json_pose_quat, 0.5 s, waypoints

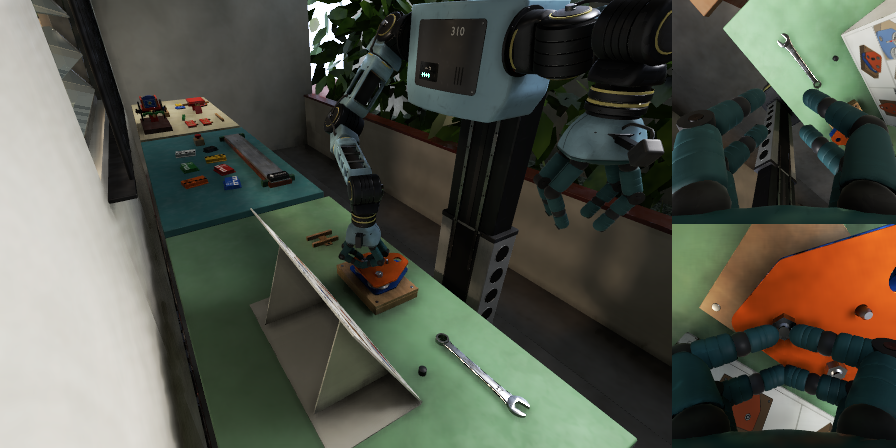R 340 24 58, 0 1 -100, -69 73 0, 7, tips 19 -11 109, 19 12 109, -19 5 107, -19 -4 107. L 261 429 382, 0 0 -100, 79 -61 0, 30, tips 19 23 131, 19 -23 131, -19 -23 131, -19 23 131. Base. Camera 746 645 620, -41 -76 -50, -88 48 -2
{"right": {"position": [0.340, 0.024, 0.058], "rotation": [0.002, -0.370, 0.929, 0.003], "gripper": 0.007, "thumb": [0.019, -0.011, 0.109], "index": [0.019, 0.012, 0.109], "middle": [-0.019, 0.005, 0.107], "ring": [-0.019, -0.004, 0.107]}, "left": {"position": [0.261, 0.429, 0.382], "rotation": [0.001, -0.897, -0.443, -0.001], "gripper": 0.030, "thumb": [0.019, 0.023, 0.131], "index": [0.019, -0.023, 0.131], "middle": [-0.019, -0.023, 0.131], "ring": [-0.019, 0.023, 0.131]}, "base": [0.000, 0.000, 0.000]}

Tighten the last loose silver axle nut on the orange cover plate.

{"right": {"position": [0.341, 0.022, 0.058], "rotation": [0.001, -0.292, 0.956, 0.003], "gripper": 0.000, "thumb": [0.019, 0.005, 0.094], "index": [0.019, -0.011, 0.085], "middle": [-0.019, -0.014, 0.087], "ring": [-0.019, 0.015, 0.086]}, "left": {"position": [0.261, 0.430, 0.382], "ring": [-0.019, 0.022, 0.131]}}
